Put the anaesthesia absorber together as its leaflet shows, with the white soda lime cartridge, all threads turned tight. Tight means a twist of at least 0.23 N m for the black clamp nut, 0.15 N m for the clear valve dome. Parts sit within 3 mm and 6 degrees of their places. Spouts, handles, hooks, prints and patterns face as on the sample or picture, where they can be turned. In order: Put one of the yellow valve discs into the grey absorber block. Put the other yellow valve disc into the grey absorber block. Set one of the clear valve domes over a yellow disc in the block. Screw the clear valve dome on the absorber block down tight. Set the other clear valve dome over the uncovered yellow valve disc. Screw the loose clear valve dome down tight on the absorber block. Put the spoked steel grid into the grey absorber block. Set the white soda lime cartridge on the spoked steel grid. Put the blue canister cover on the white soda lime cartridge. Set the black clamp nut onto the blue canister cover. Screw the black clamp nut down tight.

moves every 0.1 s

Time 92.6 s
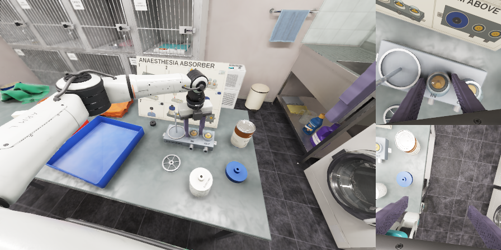C546 R591544297500600500598500479128e611481225 L506614351500600501594500533057e439539317

L500500500500446499500e501497501
L500500500500447499500
L500499500500447499500
L500500500499446500500
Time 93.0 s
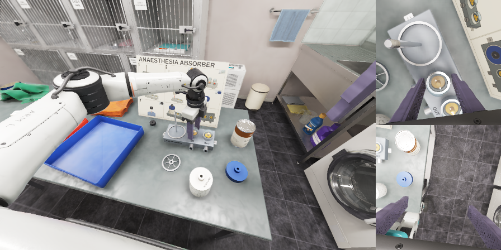C546 R591543298500600500598500479128e611481225 L506613351500600501540499592057e439537317

L500501500499446500500
L500500499500446500500
L500500500501446500500
L500500500500446499500
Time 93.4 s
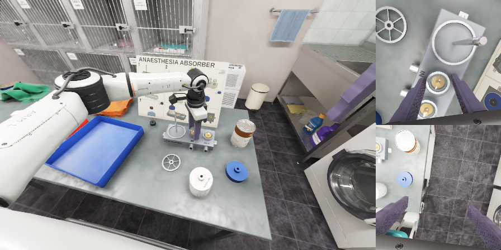C546 R591543297500600500598500479128e611481225 L506613351500600501459499591057e439538317

L500500500500446499500
L500500500500446500500
L500500500500446500500
L500500500500446500500
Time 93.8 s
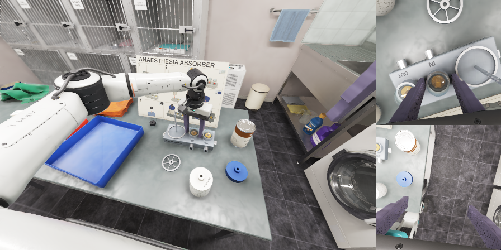C546 R591543297500600500598500479128e611481225 L506613351500600500405500531057e439538317

L500500500500446500500
L500500500500446500500
L500500500500446500500
L500500500500446500500e501498500
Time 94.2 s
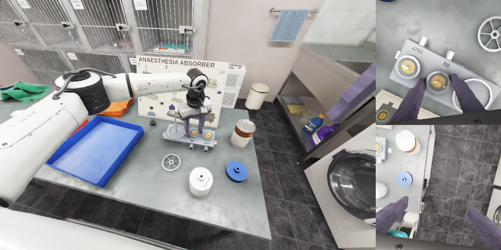C546 R591543297500600500598500479128e611481225 L506614351500600500413500451057e439538317

L500500500500446499500
L500500500500447499500
L500500500500447500500
L500500500500446500500
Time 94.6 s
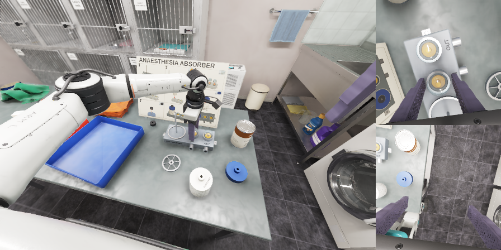C546 R591544297500600500598500479128e611481225 L506614350500600501477501403057e439539317

L500500500500449500500
L500500500500469500500
L500500500500490500500
hold
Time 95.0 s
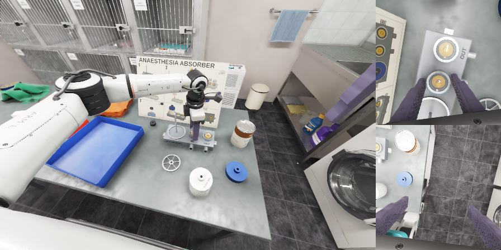C546 R591544297500600500598500479128e611481225 L506614350500600501515501401057e439539317

L500500500499500500484
hold
hold
hold
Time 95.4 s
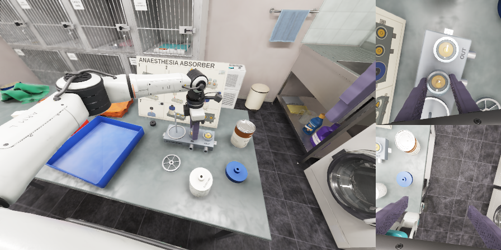C546 R591544297500600500598500479128e611481225 L506614350500600500516500401047e439539317

hold
hold
L500500501501504500493
L500500501501523500500
L500500501501543500500
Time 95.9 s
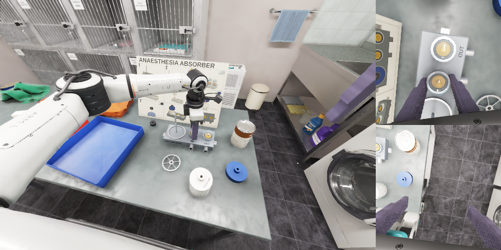C546 R591544297500600500598500479128e611481225 L506614350500600500500500400047e439539317

L500500500501552500500
L500500500501554500500
L500500500501554500500
L500500500501554500500
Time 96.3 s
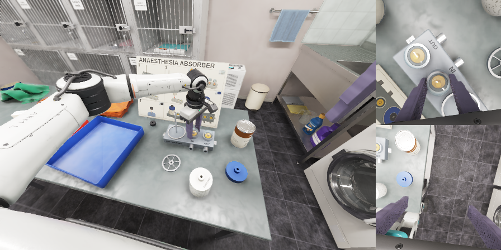C546 R591544297500600500598500479128e611481225 L506614350500600500427500431047e439539317

L500500500501554500500
L500499500500554500500
L500499500500554500500
L500499500500554500500
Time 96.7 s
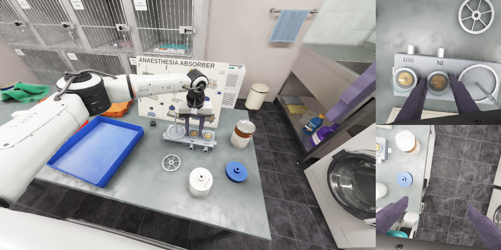C546 R591544297500600500598500479128e611481225 L506614350500600500400500507047e439539317

L499499500500554500500
L499499500500554500500
L499499500500554500500
L499499500500554500500
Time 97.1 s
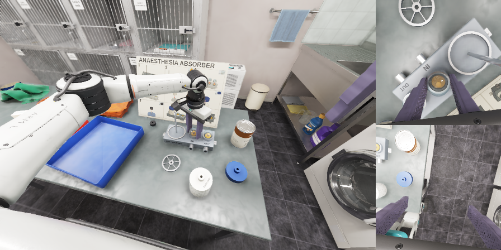C546 R591544297500600500598500479128e611481225 L506614350500600500438500579047e439539317

L499499500500554500500
L499499500500554500500
L499499500500554500500e499496500
L499499500500554501500
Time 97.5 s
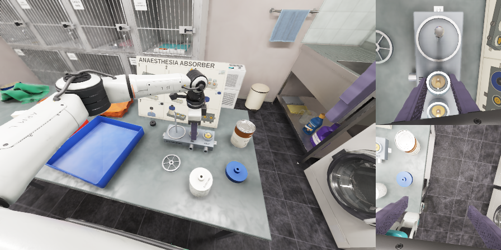C546 R591543297500600500598500479128e611481225 L506614350501600500517500599047e439538317

L499499501501554501500
L499499501501554500500
L499499501500554500500
L500499501501554500500
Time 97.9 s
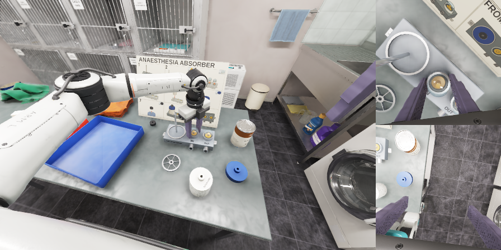C546 R591543297500600500598500479128e611481225 L506614351500600500584500555047e439538317

L500499499501555500500
L500499498500556500500
L500499499500556500500
L500500500500556500500
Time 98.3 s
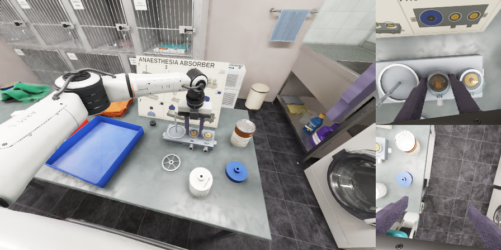C546 R591543297500600500598500479128e611481225 L506614351500600500597500476049e439538317

L499500500500556500500
L499500500500552500500
L499500500500533500492
hold
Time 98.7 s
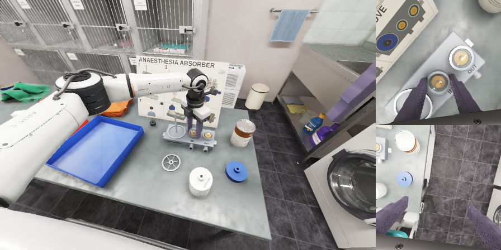C546 R591543297500600500598500479128e611481225 L506614351500600500560500420048e439538317

hold
hold
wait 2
L499500500501501500510
hold
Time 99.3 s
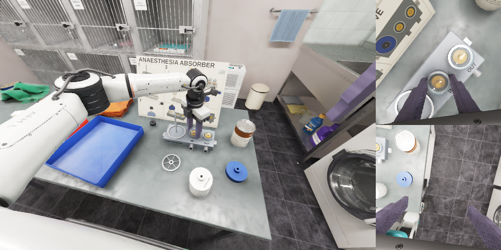C546 R591543297500600500598500479128e611481225 L506614350501600501558500419047e438538317

hold
hold
hold
L501500500
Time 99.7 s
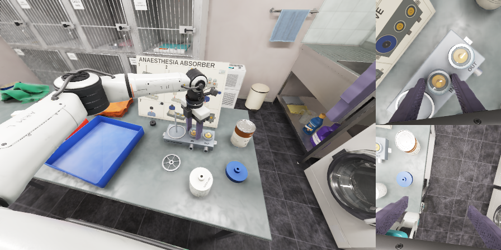C546 R591543297500600500598500479128e611481225 L506614351500600501558500419057e438538317

L501500500500489500500
L500500500499469500500
L500500500499455500500
L500500500500452500500
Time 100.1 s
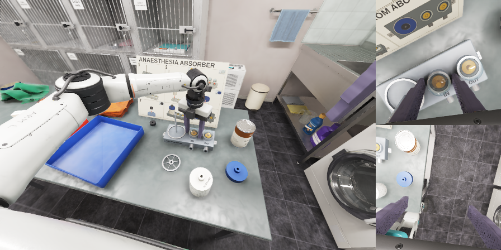C546 R591543297500600500598500479128e611481225 L506614351500600500590500457057e439539317

L500500500500463500500
L500500500500482500500
hold
hold
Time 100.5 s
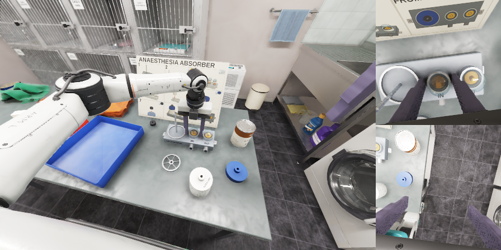C546 R591543297500600500598500479128e611481225 L506614351500600500598500481057e439539317

L500500500500501500483
hold
L500500500500500500500
hold
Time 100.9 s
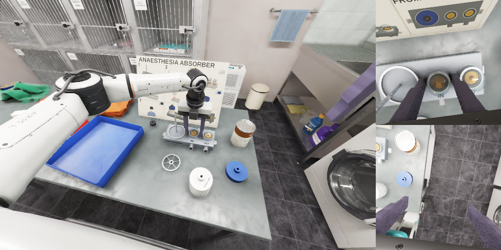C546 R591543297500600500598500479128e611481225 L506614351500600500598500480052e439539317

hold
hold
L499500500500507500500
L499500500500519500492
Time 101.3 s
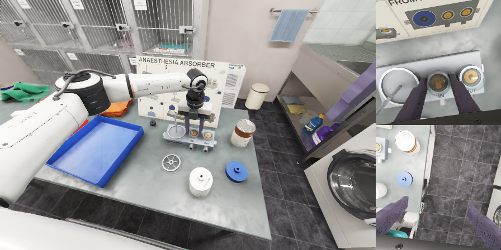C546 R591543297500600500598500479128e611481225 L506614351500600500596500473048e439539317

L499500500500521500500
hold
L499500500500504501500
hold
